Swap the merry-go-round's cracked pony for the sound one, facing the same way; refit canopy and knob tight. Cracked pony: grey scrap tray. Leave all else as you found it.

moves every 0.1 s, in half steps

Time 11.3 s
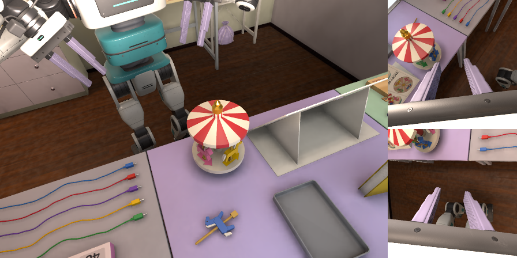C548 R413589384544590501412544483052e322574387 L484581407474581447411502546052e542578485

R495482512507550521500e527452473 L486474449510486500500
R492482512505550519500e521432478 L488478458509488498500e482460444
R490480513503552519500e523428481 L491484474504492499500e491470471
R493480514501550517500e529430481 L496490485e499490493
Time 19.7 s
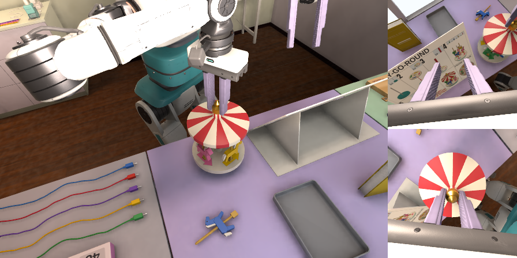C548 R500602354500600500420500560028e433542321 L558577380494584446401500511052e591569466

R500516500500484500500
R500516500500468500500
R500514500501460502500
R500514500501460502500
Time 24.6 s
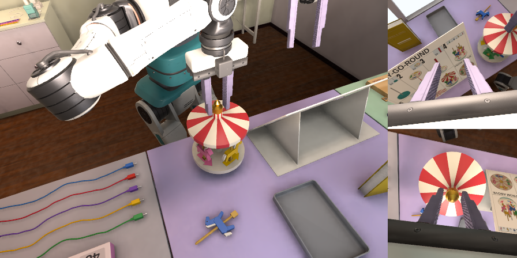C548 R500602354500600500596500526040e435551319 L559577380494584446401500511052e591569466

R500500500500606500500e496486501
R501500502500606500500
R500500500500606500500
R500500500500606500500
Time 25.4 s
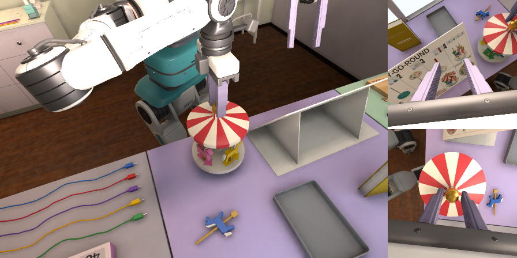C548 R500602354500600500521500402040e434546320 L558577380494584446401500511052e591569466

R500500500500606500500e494484502
R500500500500606500500
R500498500500606500500
R500500500500606500500
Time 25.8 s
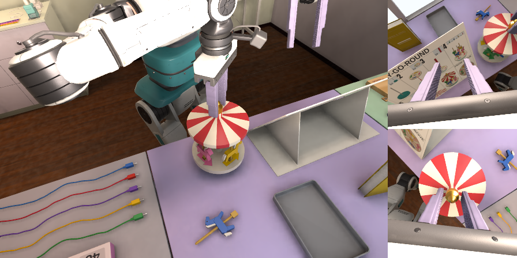C548 R500602354500600500444500417040e433543320 L559577380494584446401500511052e591569466

R500500500500606500500e498484504
R500500500500606500500
R500500500500606500500
R500500500500606500500
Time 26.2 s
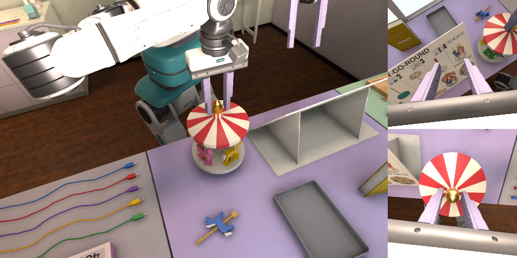C548 R500602354500600500401500484040e433541321 L559577380494584446401500511052e591569466

R500500500500606500500
R500500500500606500500e499482506
R500500500501598502460
R500500500500562500500
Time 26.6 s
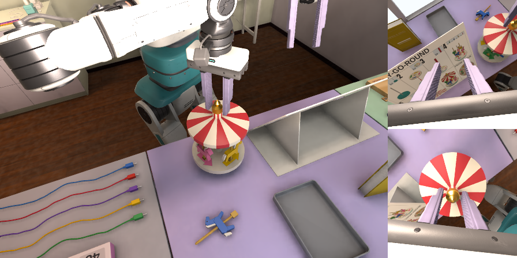C548 R500602354500600500414500552040e432538322 L559577380494584446401500511052e591569466

R500500500
R500500500500502500500
hold
hold
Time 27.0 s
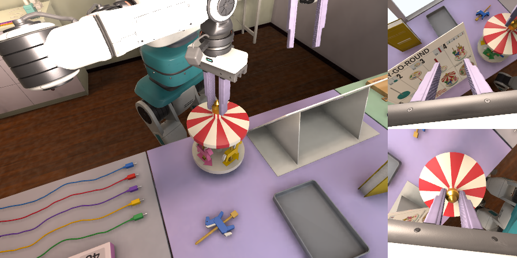C548 R500602354500600500425500566028e432537322 L558577380494584446401500511052e591569466

R500498500500492500500
R500498500500454500500
R500498500500414500500
R500498500500398500500
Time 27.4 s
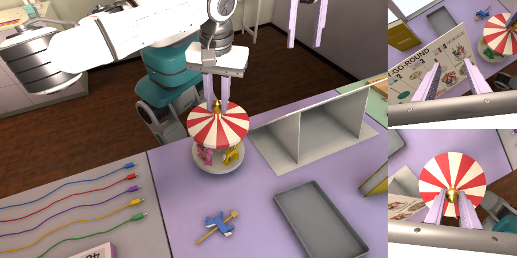C548 R500602354500600500404500528028e432539321 L559577380494584446401500511052e591569466

R500498500500394500500e503510497
R500498500500392500500
R500498500500392500500
R500498500500394500500e504508499
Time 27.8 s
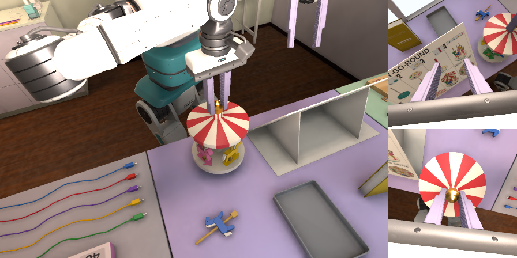C548 R500602354500600500414500449028e433542321 L559577380494584446401500511052e591569466

R500498500500394500500
R500498500500392500500
R500498500500392500500
R500498500500394500500e504508499
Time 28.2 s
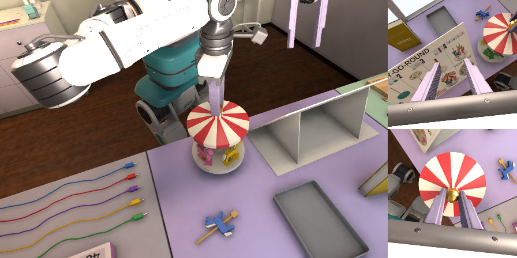C548 R500602354500600500478500402028e434545320 L559577380494584446401500511052e591569466

R500498500500394500500
R500498500500392500500
R500498500500392500500
R500498500500394500500e502508499
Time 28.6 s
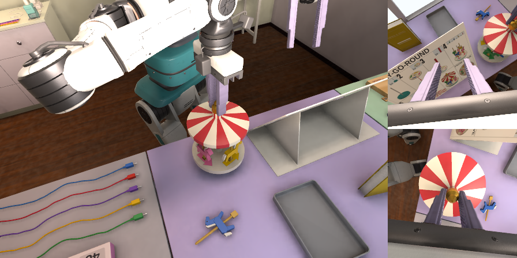C548 R500602354500600500556500417028e435547320 L559577380494584446401500511052e591569466

R500498500500394500500
R500498500500392500500
R500498500500392500500e502506499
R500498500500394500500
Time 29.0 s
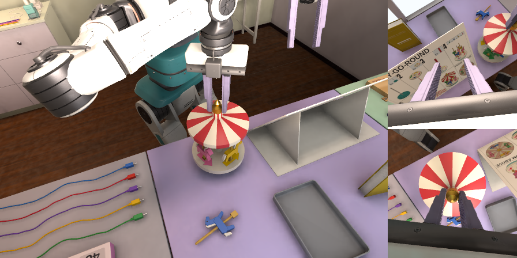C548 R500602354500600500597500475028e435549320 L559577380494584446401500511052e591569466

R500498500500394500500
R500498500500392500500
R500498500500392500500e499506498
R500498500500394500500
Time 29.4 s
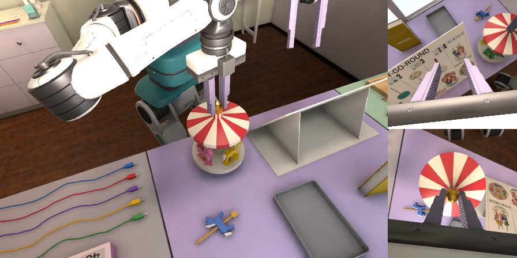C548 R500602354500600500579500562028e436551319 L559577380494584446401500511052e591569466

R500498500500394500500
R500498500500392500500e499504498
R500498500500392500500e496486501
R500498500500394500500
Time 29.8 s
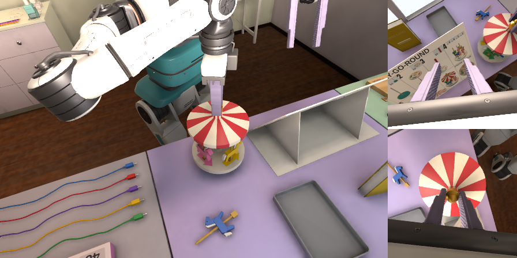C548 R500602354500600500519500598028e436551319 L558577380494584446401500511052e591569466

R500498500500400500500
R500498500500438500500
R500498500500478500500
hold
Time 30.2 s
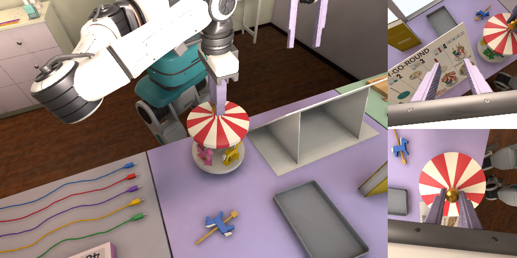C548 R500602354500600500471500596028e436553319 L559577380494584446401500511052e591569466

hold
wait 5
R500498500500502500512
hold
R500498500500500500500
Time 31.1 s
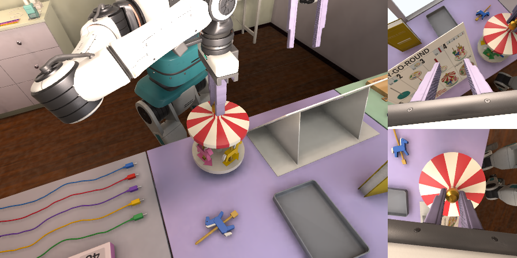C548 R500602354500600500472500596028e436553319 L559577380494584446401500511052e591569466

hold
hold
hold
R500500500500524500500e494492499
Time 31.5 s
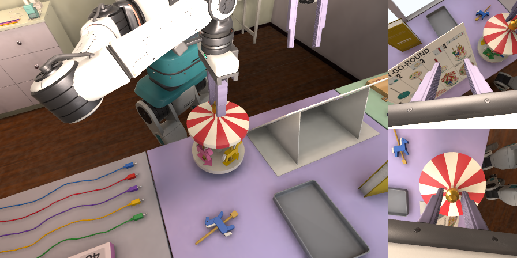C548 R500602354500600500474500597040e436553319 L559577380494584446401500511052e591569466

R500500500500568500500
R500500500500598500500
R500500500500606500500
R500500500500606500500e496486501
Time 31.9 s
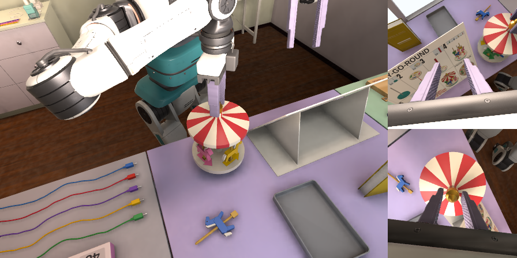C548 R500602354500600500544500590040e436551319 L559577380494584446401500511052e591569466

R500500500502606499500
R500500500502608499500
R500500500500608500500
R500500500500606500500e497484503
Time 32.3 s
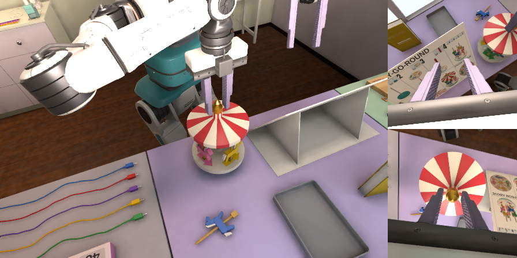C548 R500602354500600500596500529040e435548320 L559577380494584446401500511052e591569466

R500500500500606500500
R498498501500608500500
R501500502502608499500
R500500500502606499500e494488502
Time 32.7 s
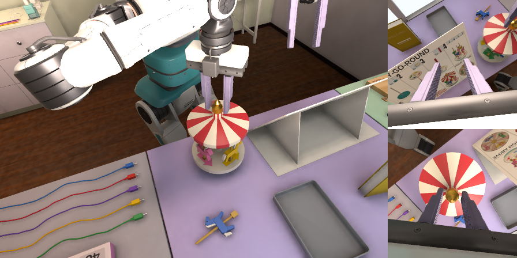C548 R500602354500600500586500450040e434546320 L559577380494584446401500511052e591569466

R500500500500606500500
R500500500500606500500
R500500500500608500500e497486503
R500498500500608500500
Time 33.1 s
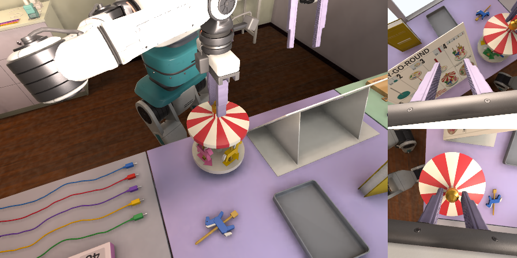C548 R500601354500600500522500402040e433543321 L558577380494584446401500511052e591569466

R500500500500606500500
R500500500500606500500e495484504
R500500500500608500500
R500500500500608500500
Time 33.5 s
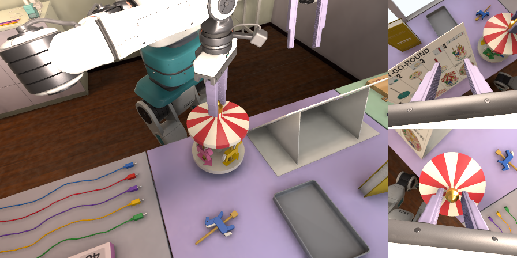C548 R500602354500600500444500417040e433539321 L559577380494584446401500511052e591569466

R500500500500606500500
R500500500500606500500
R500500500500608500500e497482505
R500500500500608500500
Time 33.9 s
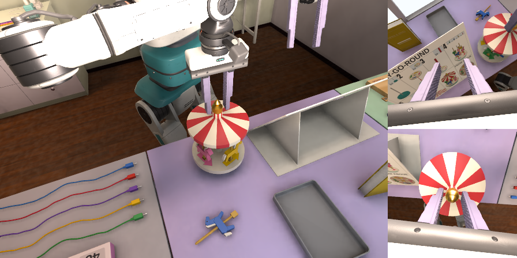C548 R500602354500600500401500485040e432537322 L559577380494584446401500511052e591569466

R500498500500606500500
R500500500500606500500
R500500500500606500500e501482507
R500500500500582500500
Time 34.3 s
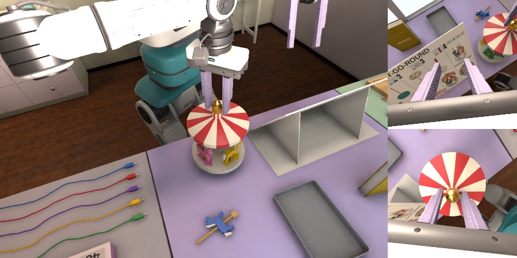C548 R500601354500600500419500559040e431534323 L559577380494584446401500511052e591569466

R500500500500540500500
hold
hold
R500500500500500500460
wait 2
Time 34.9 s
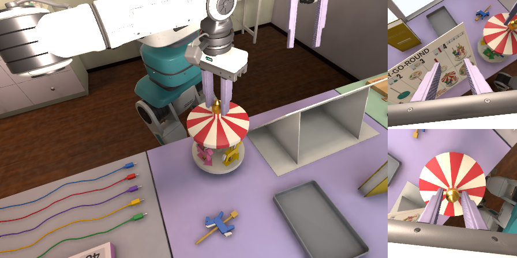C548 R500602354500600500426500567040e431533323 L558577380494584446401500511052e591569466

hold
hold
hold
R500500500500474500500
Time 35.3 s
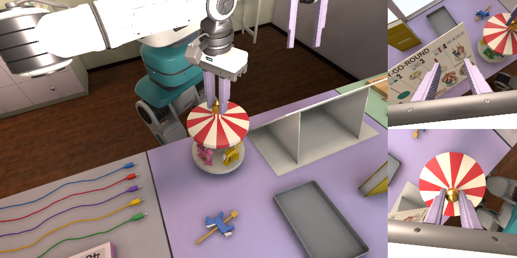C548 R500602354500600500426500567029e431533323 L559577380494584446401500511052e591569466

R500500500500432500500
R500500500500402500500
R500500500500394500500
R500500500500394500500e503508497
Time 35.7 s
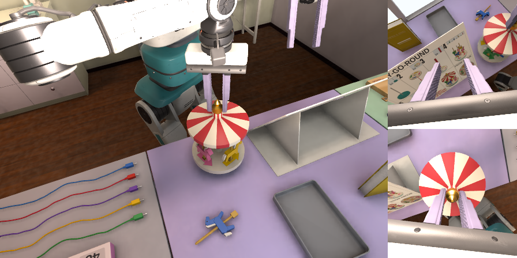C548 R500602354500600500400500508029e432536322 L559577380494584446401500511052e591569466

R500500500500394500500
R500500500500392500500
R500500500500392500500
R500500500500394500500
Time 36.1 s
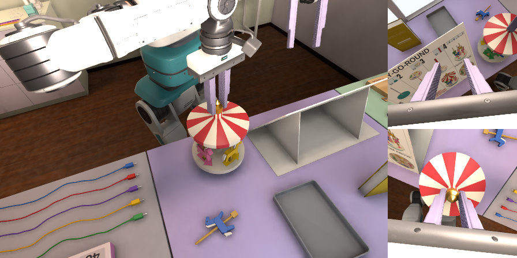C548 R500602354500600500419500441029e433539321 L559577380494584446401500511052e591569466

R500500500500394500500e502506499
R500500500500392500500
R500500500500392500500
R500500500500394500500
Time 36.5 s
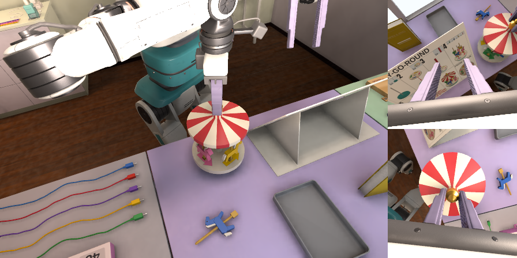C548 R500601354500600500498500400029e433541321 L559577380494584446401500511052e591569466

R500500500500394500500
R500500500500392500500e497508497
R500500500500392500500
R500500500500394500500
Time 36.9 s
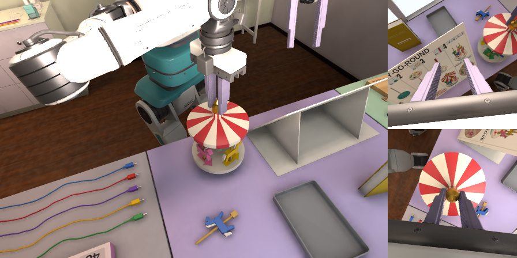C548 R500601354500600500564500423029e434544320 L559577380494584446401500511052e591569466

R500500500500394500500
R500500500500392500500
R500500500500392500500e502508499
R500500500500392500500
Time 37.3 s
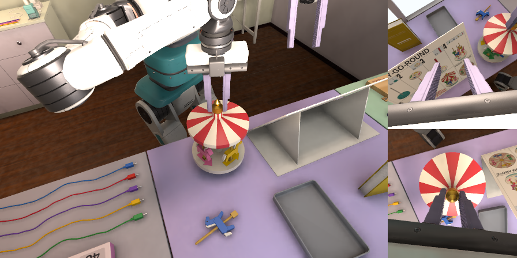C548 R500601354500600500600500494029e435547320 L558577380494584446401500511052e591569466

R500500500500394500500
R500500500500394500500
R500500500500392500500e503504500
R500500500500392500500
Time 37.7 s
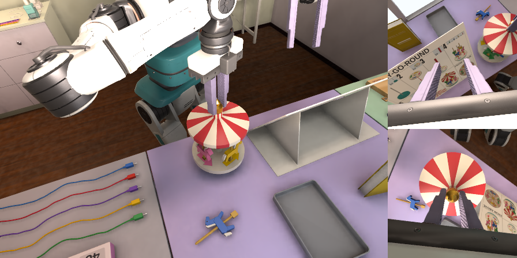C548 R500601354500600500573500569029e435549320 L559577380494584446401500511052e591569466

R500500500500394500500
R500498500500394500500
R500498500500392500500
R500498500500416500500
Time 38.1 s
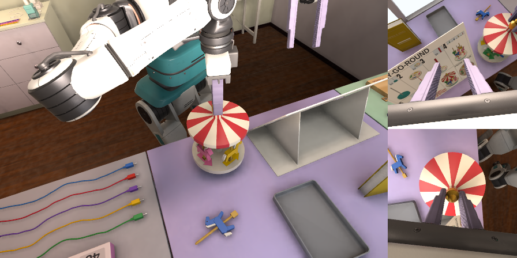C548 R500601354500600500489500599029e436552319 L559577380494584446401500511052e591569466

R500496500500462500500
R500494500
hold
R500494500500500500500
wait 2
R500496500500500500511
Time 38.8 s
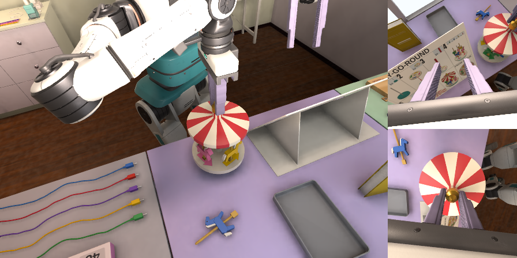C548 R500601354500600500472500596029e436553319 L559577380494584446401500511052e591569466

R500498500500506500500
R500498500500544500500e498490501
R500500500500584500500
R500502500501602502500
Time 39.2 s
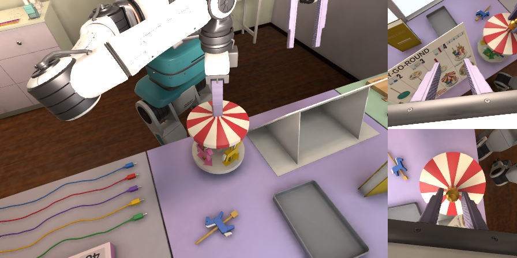C548 R500601354500600500515500599040e436551319 L559577380494584446401500511052e591569466

R500502500501604502500e496486501
R500502500500604500500
R498500501500604500500
R498500501500604500500
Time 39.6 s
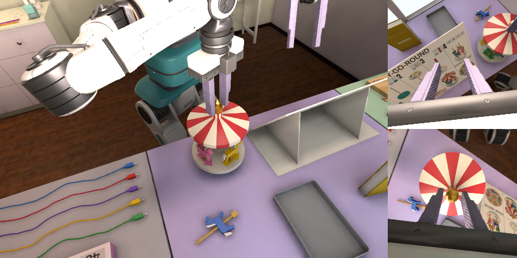C548 R500601354500600500581500559040e435549320 L559577380494584446401500511052e591569466

R500500500500604500500
R500500500500604500500e497484503
R500500500500604500500
R500500500500606500500
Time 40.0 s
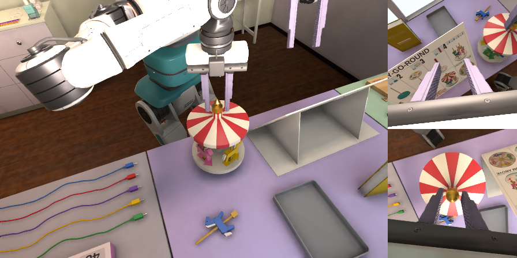C548 R500601354500600500599500483040e434546320 L558577380494584446401500511052e591569466

R500500500502606499500
R500500500502604499500e491486502
R500500500500604500500
R500500500500604500500
